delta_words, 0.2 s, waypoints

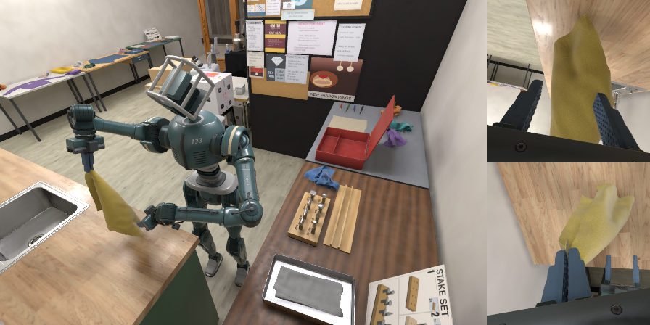R -625 516 691, -17 93 -33, 41 37 83, 2. L -471 768 649, -73 56 39, -47 0 -88, 60. Base. Camera 1005, -4 61 79, 100 7 0

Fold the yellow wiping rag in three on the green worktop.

R right 0 tipaway 1 ccw 7 tipleft 3 close 2 L right 0 B500500500
